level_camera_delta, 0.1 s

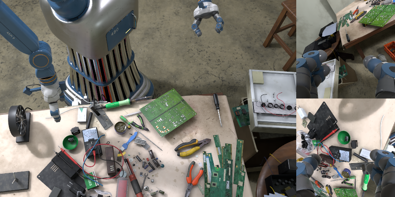R -309 1006 492, 7 93 -37, -19 38 91, 82, tips 0 -54 116, 15 50 118, -15 50 118. L 281 1042 885, 12 37 -92, -91 42 5, 60, tips 0 42 116, 16 -40 117, -15 -40 117. Camera 1196, 2 89 46, 100 -2 0

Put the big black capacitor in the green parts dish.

R499491504496500498508t500497500i500505500m500505500 L500500500500500500499t500500500i500500500m500500499
